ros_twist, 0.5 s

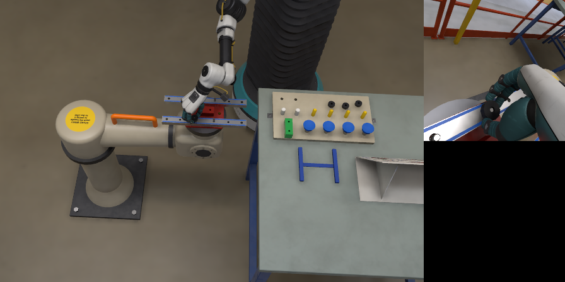R 354 -757 914, 3 0 -100, 17 -98 0, 22, tips 14 27 124, 24 65 125, 6 63 126, -10 43 55, -22 42 51. Base. Camera 1230 -1180 2524, -41 24 -88, 47 88 2

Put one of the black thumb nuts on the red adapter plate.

twist: {linear: {x: 0.000, y: 0.001, z: 0.001}, angular: {x: 0.00, y: 0.00, z: 0.00}}
gripper: {position: 0.038}
thumb: {thumb_x: 0.001, thumb_y: -0.021, thumb_z: 0.002}
index: {index_x: 0.001, index_y: 0.021, index_z: 0.000}
middle: {middle_x: 0.000, middle_y: 0.025, middle_z: -0.001}
ring: {ring_x: 0.000, ring_y: -0.004, ring_z: 0.011}
little: {little_x: 0.000, little_y: -0.003, little_z: 0.006}
cmd_vel: {linear: {x: 0.000, y: 0.000}, angular: {z: 0.000}}
